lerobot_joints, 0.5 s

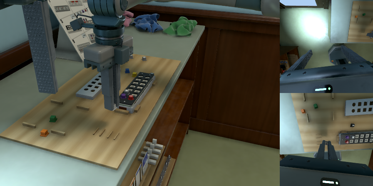R joints 88 30 -87 112 -92 92 -77, 542 -95 79, 0 0 -100, -36 -93 -1, 12. L joints 112 48 -88 108 -70 103 -117, 540 261 283, 0 0 -100, 0 -100 0, 128. Torso joints 604. Base. Camera 358 489 459, 16 -85 -50, -98 -19 1
{"right_j1.pos": 87.8, "right_j2.pos": 30.0, "right_j3.pos": -87.0, "right_j4.pos": 112.1, "right_j5.pos": -91.5, "right_j6.pos": 92.1, "right_j7.pos": -77.0, "right_grip.pos": 9, "left_j1.pos": 112.1, "left_j2.pos": 47.8, "left_j3.pos": -87.5, "left_j4.pos": 107.9, "left_j5.pos": -69.8, "left_j6.pos": 103.0, "left_j7.pos": -117.3, "left_grip.pos": 100, "t1.pos": 603.9, "forward.pos": 0.0, "left.pos": 0.0, "turn_left.pos": 0.0}

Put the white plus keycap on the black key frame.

{"right_j1.pos": 87.2, "right_j2.pos": 46.7, "right_j3.pos": -87.3, "right_j4.pos": 121.0, "right_j5.pos": -91.4, "right_j6.pos": 91.9, "right_j7.pos": -96.1, "right_grip.pos": 5, "left_j1.pos": 111.9, "left_j2.pos": 47.9, "left_j3.pos": -87.6, "left_j4.pos": 108.0, "left_j5.pos": -70.1, "left_j6.pos": 102.8, "left_j7.pos": -117.4, "left_grip.pos": 100, "t1.pos": 605.8, "forward.pos": 0.1, "left.pos": 0.1, "turn_left.pos": 0.0}
